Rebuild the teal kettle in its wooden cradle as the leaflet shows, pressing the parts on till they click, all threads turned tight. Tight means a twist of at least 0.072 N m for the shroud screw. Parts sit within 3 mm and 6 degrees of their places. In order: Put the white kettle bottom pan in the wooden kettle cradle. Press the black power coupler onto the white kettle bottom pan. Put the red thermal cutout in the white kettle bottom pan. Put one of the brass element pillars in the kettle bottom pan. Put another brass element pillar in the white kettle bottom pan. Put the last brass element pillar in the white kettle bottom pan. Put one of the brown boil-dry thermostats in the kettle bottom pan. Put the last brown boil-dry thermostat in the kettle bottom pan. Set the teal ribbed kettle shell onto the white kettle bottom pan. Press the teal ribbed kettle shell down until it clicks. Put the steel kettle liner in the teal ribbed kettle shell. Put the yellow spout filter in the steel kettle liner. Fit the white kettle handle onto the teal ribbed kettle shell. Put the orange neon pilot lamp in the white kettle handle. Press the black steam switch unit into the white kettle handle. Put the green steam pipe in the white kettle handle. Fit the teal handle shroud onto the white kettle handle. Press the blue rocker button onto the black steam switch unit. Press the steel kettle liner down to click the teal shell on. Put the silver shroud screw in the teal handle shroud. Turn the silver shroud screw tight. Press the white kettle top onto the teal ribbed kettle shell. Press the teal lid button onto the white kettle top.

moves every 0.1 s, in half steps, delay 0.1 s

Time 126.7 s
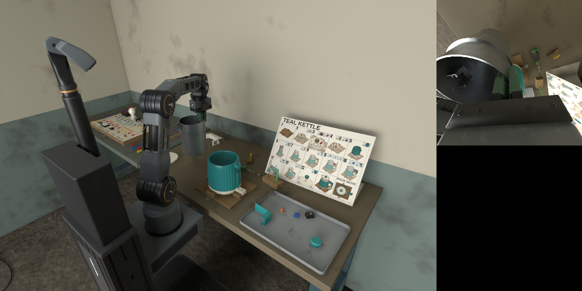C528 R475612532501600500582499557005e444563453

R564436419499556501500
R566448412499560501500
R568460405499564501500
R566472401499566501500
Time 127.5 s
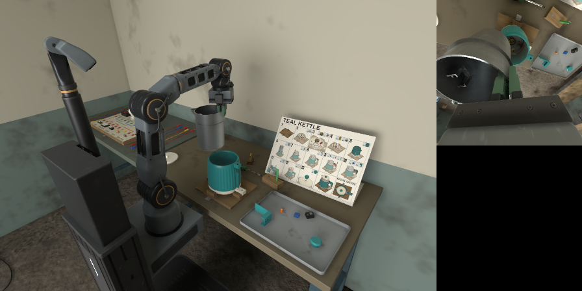C528 R501594493500600500595500470005e440560436

R537526422499556501500
R522530450499536501500
R508520479500516500500
R503508494
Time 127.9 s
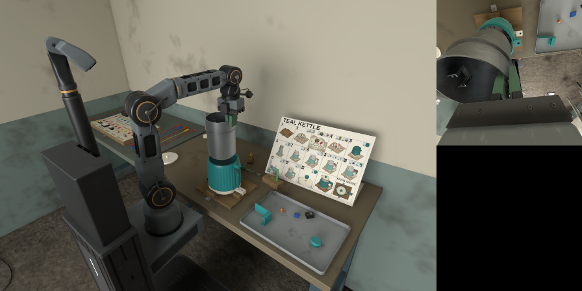C528 R509599476501600499575499434005e437560432

R500500500501500501500
hold
hold
hold
hold
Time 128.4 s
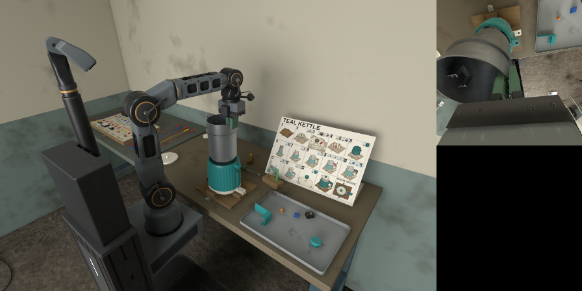C528 R509600475501600499574499432005e437560432

R500496500503500503500
hold
hold
hold
R497506500501502501500
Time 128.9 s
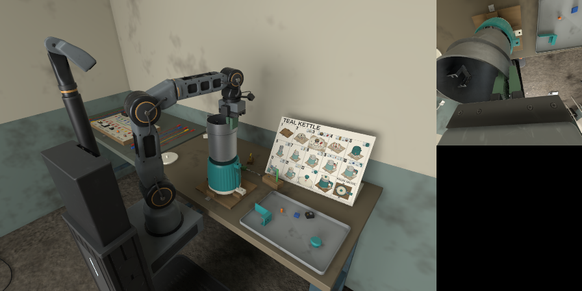C528 R509600475500600500574500432005e437560432

R497512500501506501500
R497512500
R497510500
R500508500
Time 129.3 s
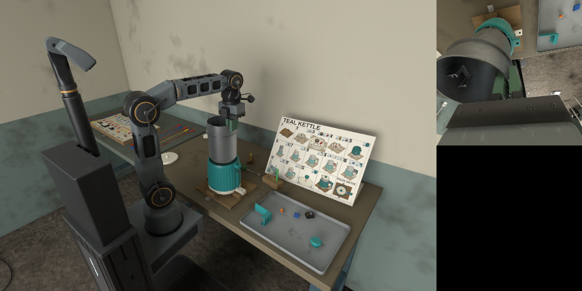C528 R509602475500600500572500431005e436560432

R500508500
hold
hold
hold
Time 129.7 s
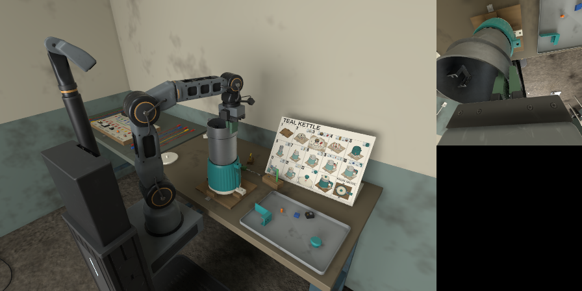C528 R509605475500600500572500431005e436560432

R500526500
R500556500
R500570500
R500566500
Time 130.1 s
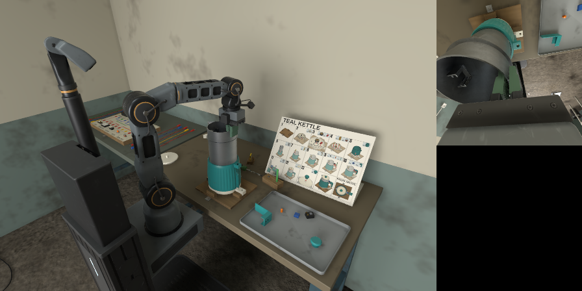C528 R509611475500600500572500430005e436560432

R499566499
R499566499
R499568501
R499564501
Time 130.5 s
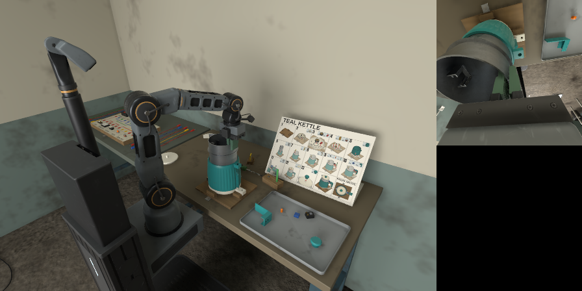C528 R509626475500600500572500431005e437560432

R500544500
R500520500
hold
hold
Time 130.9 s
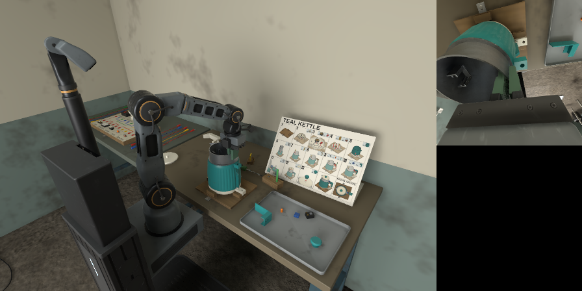C528 R509635475500600500572500431005e440560434

R500498500
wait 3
R500500500500500500510
R500500500500500500507
hold
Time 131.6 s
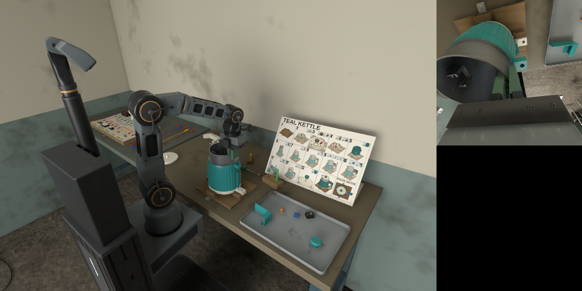C528 R509635475500600500572500431005e440560434

hold
hold
hold
hold
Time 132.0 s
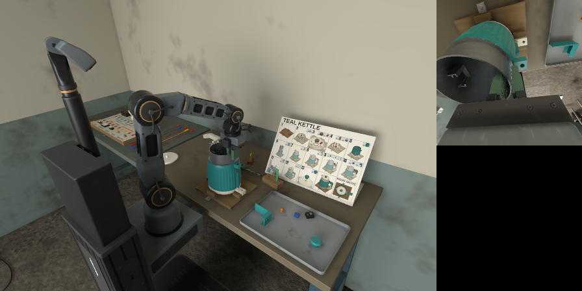C528 R509635475500600500572500431012e440560434

hold
R500492500
R497482500
R497458500
R500442503500502500500
R506448519500508500500
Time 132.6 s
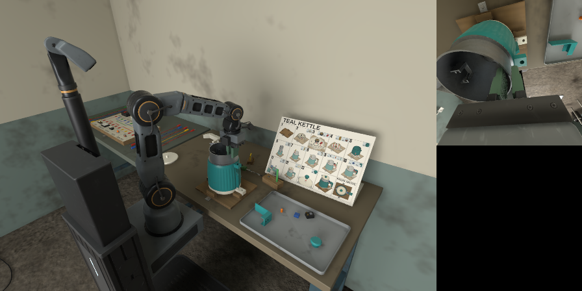C528 R508631475500600500572500431012e438560433

R514470539500518500530
R527492573500534500500
R536508601500548500500
R539522616499554501500
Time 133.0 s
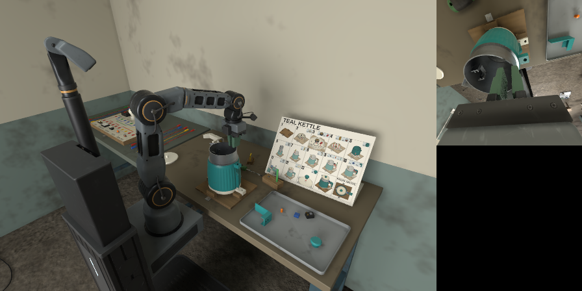C528 R512624484500600500562500421012e443560436

R538532615501554501500
R538542612501554501500
R538548609500552500500
R538558606500550500500
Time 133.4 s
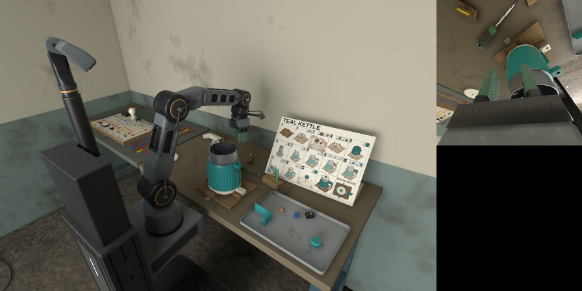C528 R520630507499600500527500404042e458566452

R536566601501548499500
R532576593501546499500
R528584586501540499500
R525598572501534499500
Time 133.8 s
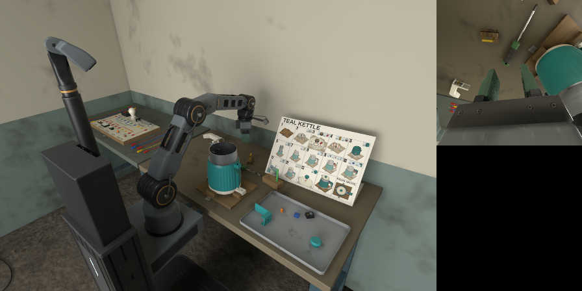C528 R528645531500600499488499401042e473583472

R522602556501526499500
R513590534500516500500
R506566516501508499500
R503534503
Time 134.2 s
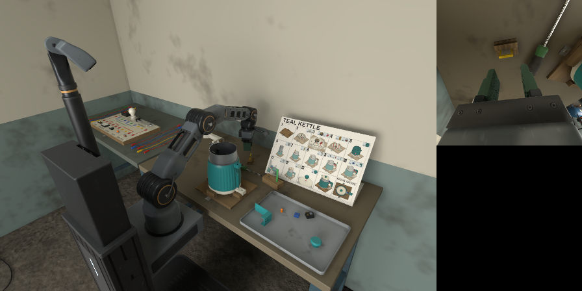C528 R532663541500600499473499404042e477593480

hold
hold
hold
hold
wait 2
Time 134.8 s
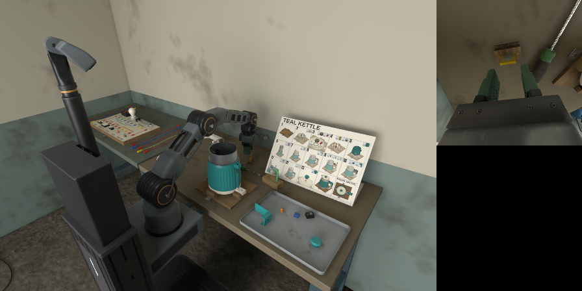C528 R532667541500600500471500404042e478595480

R500514500500500503500
R501528499
R503532500
R500524500
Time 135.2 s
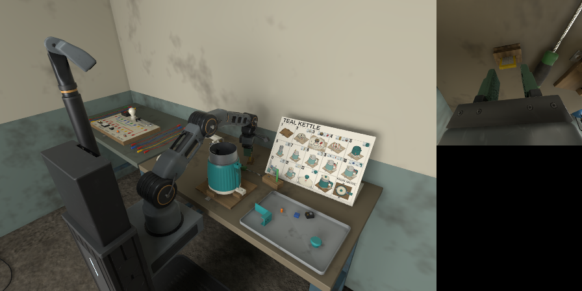C528 R533671541499600500471500404042e479596481

R500514500
hold
hold
R500500500500500500483
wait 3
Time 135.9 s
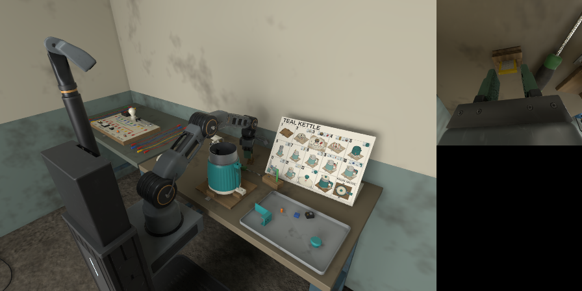C528 R533673541499600500471500404042e479597481

hold
hold
hold
hold
R500500500500500500495
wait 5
R500478500
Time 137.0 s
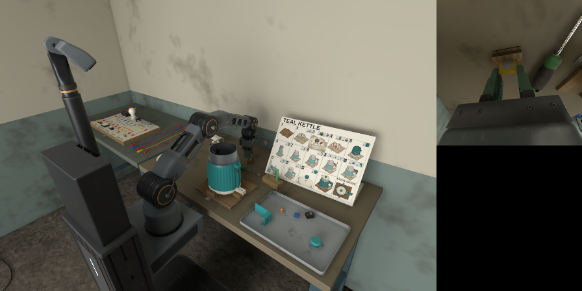C528 R532673541499600500471500404029e479597481

R499456499
R497444494501494499500
R492442488500482500500
R479422471500456500500
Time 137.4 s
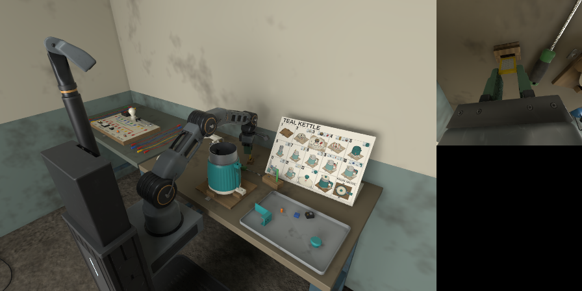C528 R532666541500600500473500404029e478594480

R462402453500430500500
R453398440501412499500
R450406434500404500500
R449416433499400499500
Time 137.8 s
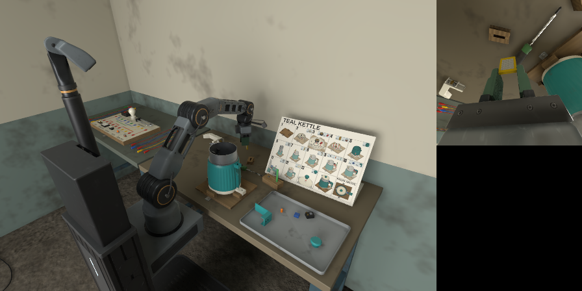C528 R525648532500600501518501402029e470580470

R449422433499398499500
R449428433497398500500
R449434433499400501500
R449440433500400500500
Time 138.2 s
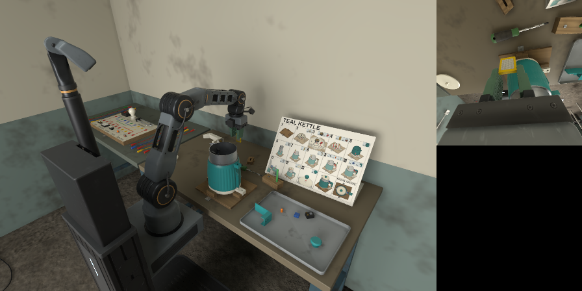C528 R514631518501600500580500439029e458567456

R447444434500400500500
R447448434499400499500
R450456434497400500500
R449470433497398500500
